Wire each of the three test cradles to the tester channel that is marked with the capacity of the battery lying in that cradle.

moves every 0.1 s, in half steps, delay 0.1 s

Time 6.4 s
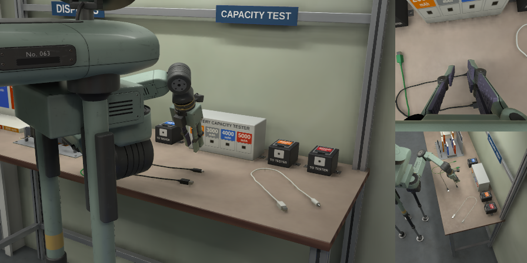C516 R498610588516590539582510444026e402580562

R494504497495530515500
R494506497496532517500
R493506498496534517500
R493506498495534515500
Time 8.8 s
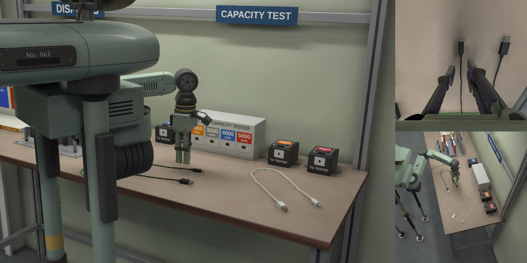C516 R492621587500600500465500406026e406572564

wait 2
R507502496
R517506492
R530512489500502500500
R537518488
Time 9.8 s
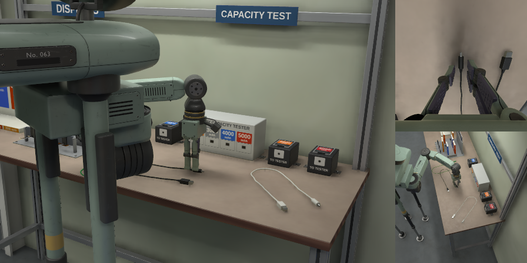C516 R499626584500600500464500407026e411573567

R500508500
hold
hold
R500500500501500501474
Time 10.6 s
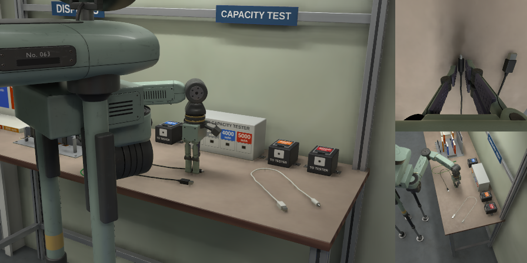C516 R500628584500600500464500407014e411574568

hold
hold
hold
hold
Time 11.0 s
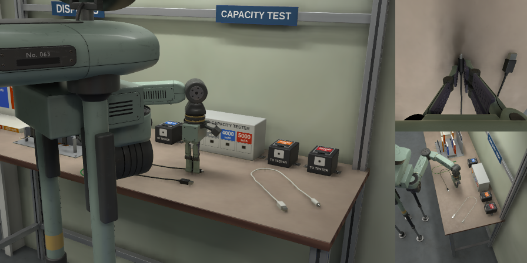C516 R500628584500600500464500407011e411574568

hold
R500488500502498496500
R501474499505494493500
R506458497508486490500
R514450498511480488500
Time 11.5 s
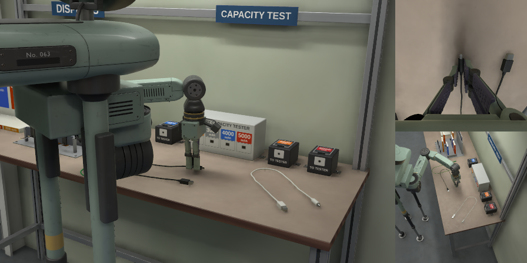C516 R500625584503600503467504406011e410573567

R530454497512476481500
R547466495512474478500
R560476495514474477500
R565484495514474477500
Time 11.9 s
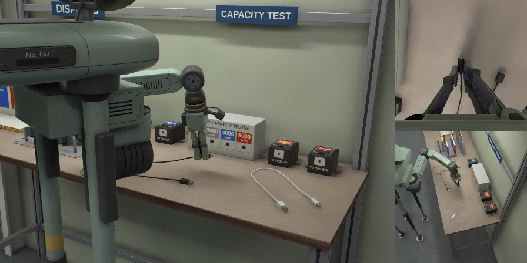C516 R507616583515598513486515402011e409570565

R568490495513474475500
R570494496510474475500
R571496495508474474500
R571494495507474472500
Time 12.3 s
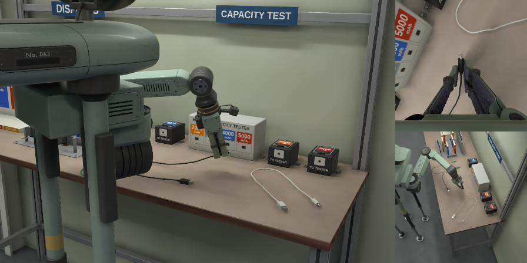C516 R522614582528593525509524403011e414568568

R568494495507476472500
R571496495509476471500
R573496494507476469500
R571494495506478471500e544522525
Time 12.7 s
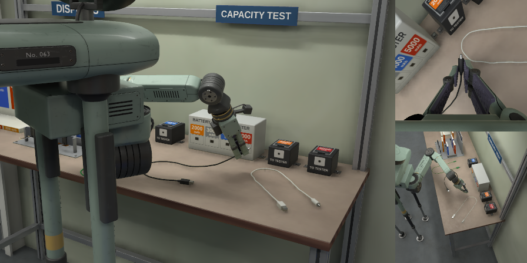C516 R537613581540584536531525408011e422569573

R571494495504478469500e550528525
R568496495503480470500e550526522
R558498496503484473500e542520516
R545496497502488479500
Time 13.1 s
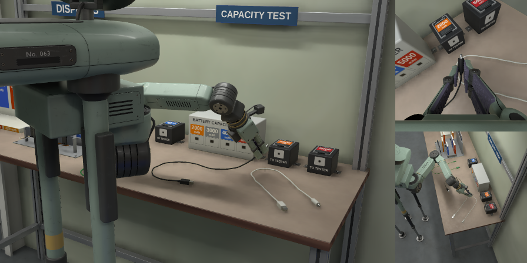C516 R550612580550575544547519414011e433573577

R531496499502492485500
R518498500502494490500
R508500500
hold
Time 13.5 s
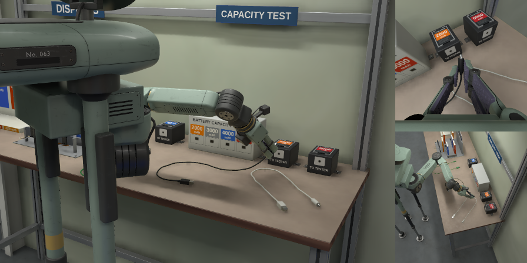C516 R557612579555567549556514418011e438576579

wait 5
R500500500496498501500
R501502501490496504500
R504504504483492508500
R507508507477488510500
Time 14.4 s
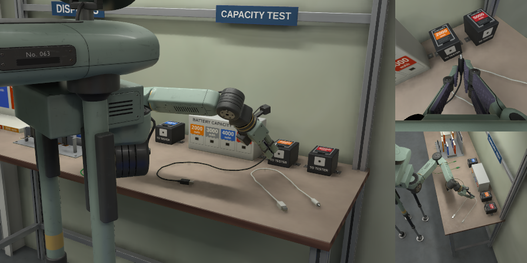C516 R558612579554570548557512418011e439576580

R507508510472486514500
R507508510471484516500
R507508510469484517500
R507510510469482517500
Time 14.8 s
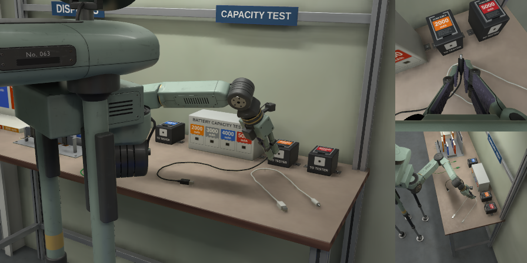C516 R559613581542583538564503423011e446574581

R507510510471482518500
R508510509474482518500
R508510512475480520500
R508510512475480520500
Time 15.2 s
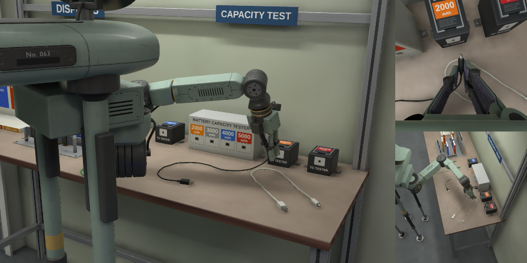C516 R560615583526594523573496432011e456573581

R508510512476480519500
R508508512478480520500
R508508512482484519500
R508508512486486515500
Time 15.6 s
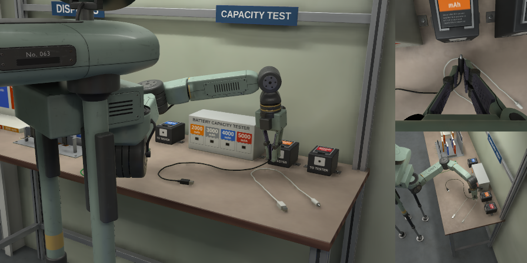C516 R562617586509599508583497444011e467572581

R508506515492490510500
R508502517494494505500
R512500522497498503500
R514500525
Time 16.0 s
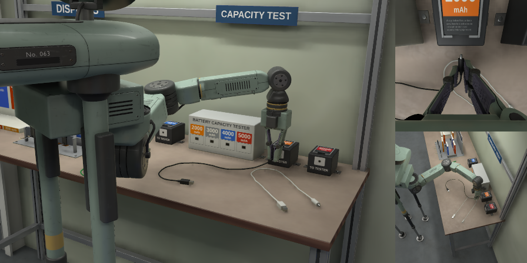C516 R564619589501600500587500451011e475572580

R516500526
R514500528
R514500528
R516500526
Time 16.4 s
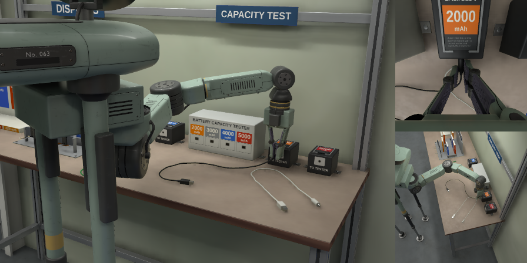C516 R566619593499600499587500451011e479572579

R512500522
hold
hold
hold
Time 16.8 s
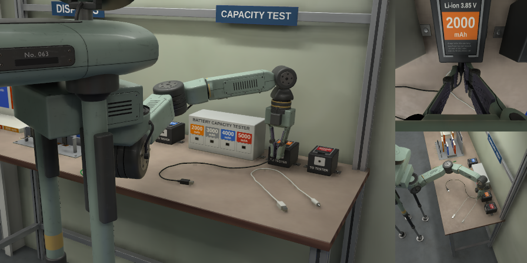C516 R567619594498600497587500451011e481573578

R505500509
R500500500
R499500499
R499498499
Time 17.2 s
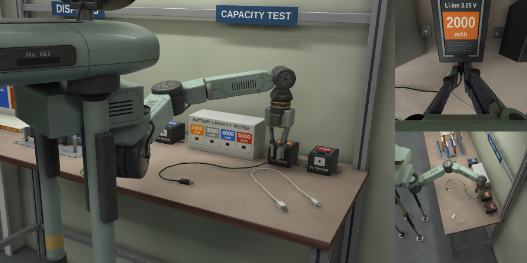C516 R567619594500600500587500451011e480572579

hold
hold
R500498500500500500515
hold
hold
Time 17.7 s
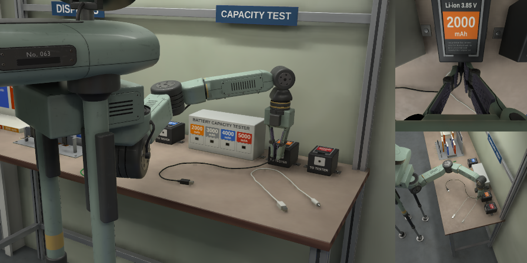C516 R567619594500600500587500451012e479572579

hold
hold
hold
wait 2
R496492493504500499504
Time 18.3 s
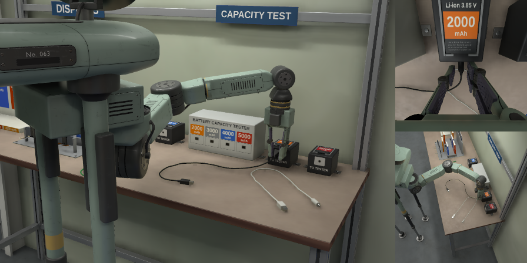C516 R567619594500600500587500451026e479572579

R492484485509500495500
R484474477515502492500
R473468470518504490500
R456470467520514490500
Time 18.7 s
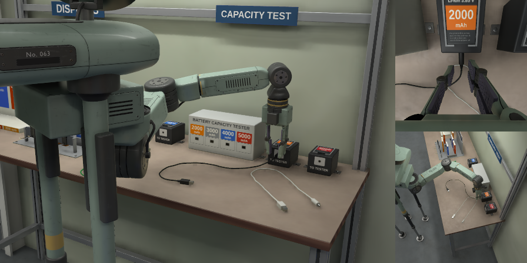C516 R565616591503600506587500451030e474570579

R442478469519522491500
R431488471519530494500
R429494475517532495500e409506498
R428496476516534497500e408508494
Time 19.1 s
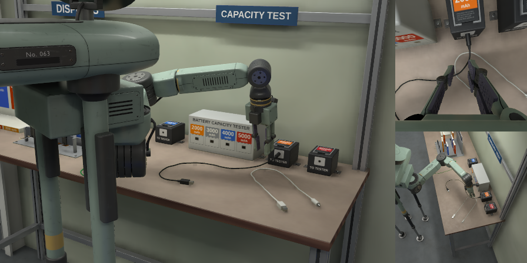C516 R552611584514597521577503436030e457567580

R428496476516532499500e413510490
R425496476518532500500
R425498476517532501500
R426498478517532504500
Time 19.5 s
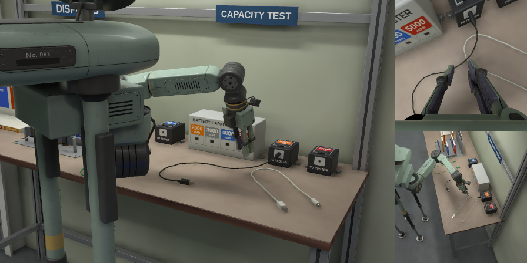C516 R536610579522593530560511421030e438569578

R425500476514534506500
R423502475508534512500
R423506475503534516500
R426508478500532518500
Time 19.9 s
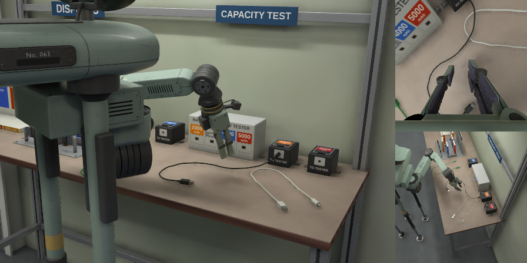C516 R522610575525591533541521411030e420571572

R430508479496532520500
R433508480493530522500
R433510480490530522500
R432512481489530524500
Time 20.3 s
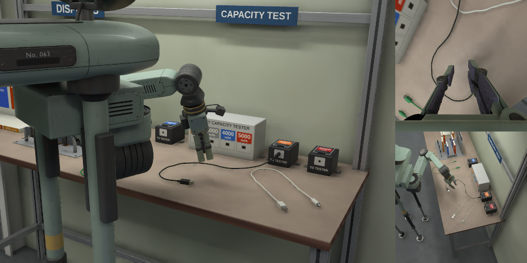C516 R505611569518595526513524404030e408574566

R433510482489530521500e459498467
R436510483488530519500e458480460
R437512481488532519500e461488463
R448518485486530518500e472492472
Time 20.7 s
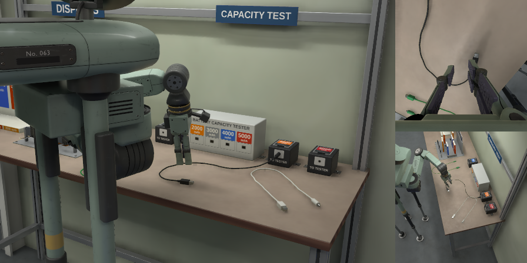C516 R491614566509598515488516402030e398574558

R460524488485528513500e479486473
R472526493485524511500e489492485
R486524496487518506500
R497520500491512505500
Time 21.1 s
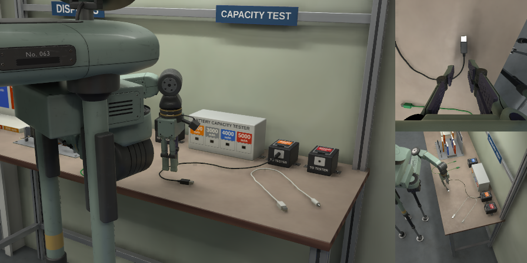C516 R483619563502600504468505405030e393572553

R499514501493508504500
hold
R500502500
hold
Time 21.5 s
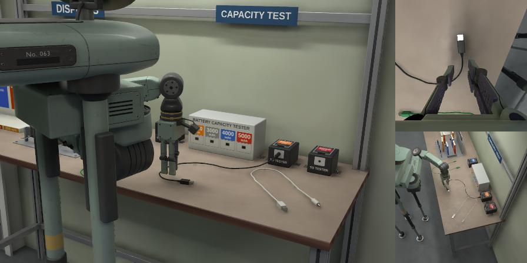C516 R483621563500600500463500407030e394574554

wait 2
R509502498500498500500
R517506492500494500500
R530512486501488501500
R536516483503486500500
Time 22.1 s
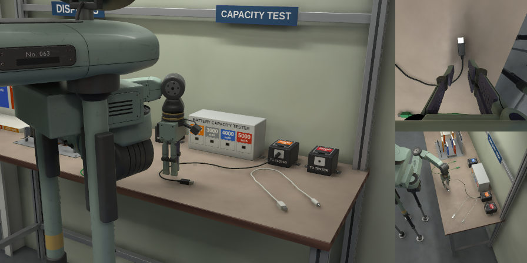C516 R485622563500600500465500406030e396574555

R529522487501490499500
R516526494
R506522497499498499500
R501516499
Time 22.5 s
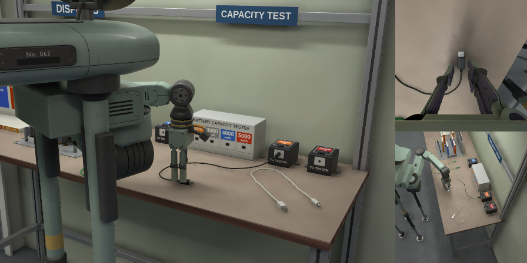C516 R490626560500600501472501404030e401573560

R500508500
hold
R500500500
R500500500500500500470
hold
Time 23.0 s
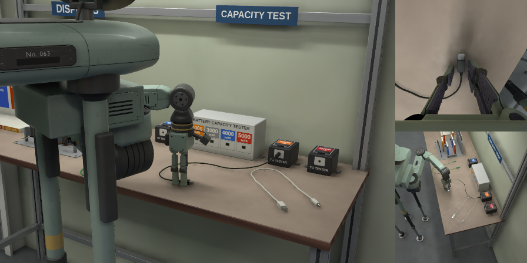C516 R491628560500600500472500404030e400574560

hold
hold
hold
hold
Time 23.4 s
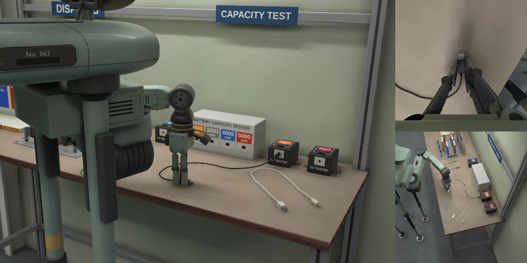C516 R491628560500600500472500404016e400574560

hold
hold
hold
hold
R500486500504496499500
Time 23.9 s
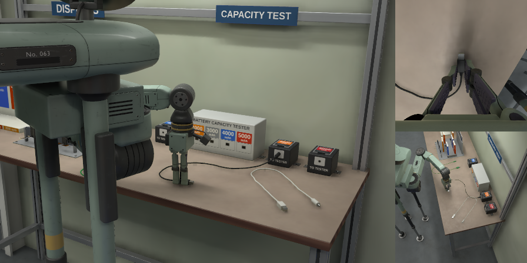C516 R491628560500600500472500404015e400574560

R500470500507492499500
R498456507513486496500
R499448520519480494500
R499454538523476493500
